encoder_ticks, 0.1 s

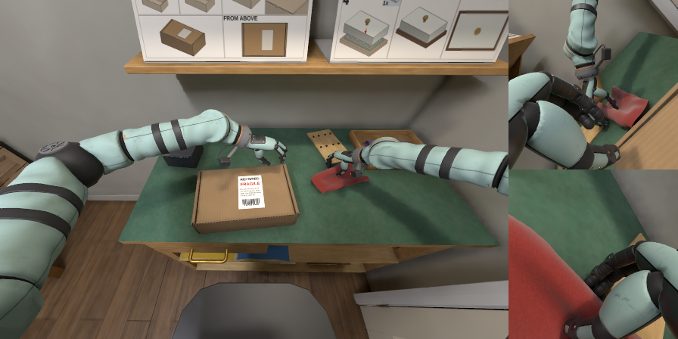R joints 74 74 -90 91 88 -27 21, 565 -312 15, 0 0 -100, 89 45 0, 37, tips 13 15 104, 18 63 105, 3 64 106. L joints 79 42 -69 92 126 -40 -33, 495 -62 144, 2 -39 -92, -3 92 -39, 29, tips 12 -19 104, 18 -60 105, 3 -60 105. Torso joints 221. Base. Head 0 43. Camera 155 -1 537, 62 0 -79, 0 -100 0
2890,2892,1022,3089,3049,1741,2285,37,13,15,104,18,63,105,3,64,106,2947,2522,1260,3093,3479,1595,1678,29,12,-19,104,18,-60,105,3,-60,105,221,0,0,2048,2049,2537

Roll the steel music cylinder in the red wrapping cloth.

2890,2892,1022,3089,3049,1742,2286,38,13,14,104,18,64,105,3,65,106,2947,2522,1260,3093,3479,1595,1678,29,13,-19,104,18,-59,105,3,-60,105,221,0,0,2048,2047,2537
